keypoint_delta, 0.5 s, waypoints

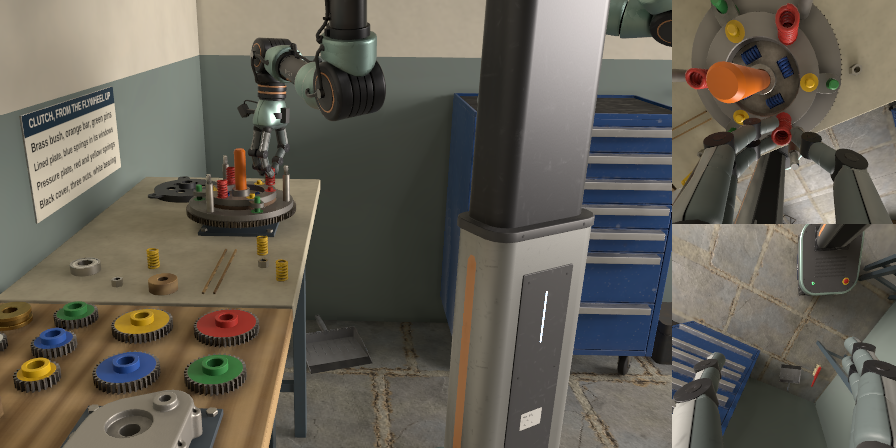R 406 228 1469, 0 100 0, -88 0 -47, 126, tips 0 -75 146, 12 74 147, -12 74 147. L -138 329 1322, -4 100 -3, 52 5 85, 11, tips 0 14 144, 12 -14 146, -12 -14 146. Base. Camera 455, 0 32 95, 100 -1 0

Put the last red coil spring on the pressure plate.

R499499499501501499501501499t500500500i500500500m500500500 L500512499494499491505500510t500489495i500510496m500510496 B500500500
